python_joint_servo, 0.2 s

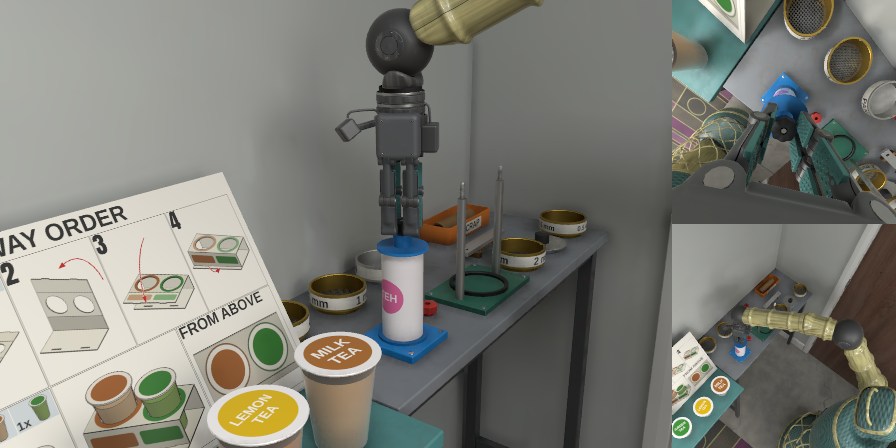R joints 148 -13 22 84 -1 -63 169, 760 98 190, -1 1 -100, 59 -81 -1, 28. Torso joints 450. Camera 167 715 462, 73 -61 -31, -65 -76 -4
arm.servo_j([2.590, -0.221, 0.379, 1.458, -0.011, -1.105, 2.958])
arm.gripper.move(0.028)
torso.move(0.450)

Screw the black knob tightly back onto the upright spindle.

arm.servo_j([2.591, -0.217, 0.383, 1.461, -0.017, -1.105, 2.944])
arm.gripper.move(0.039)
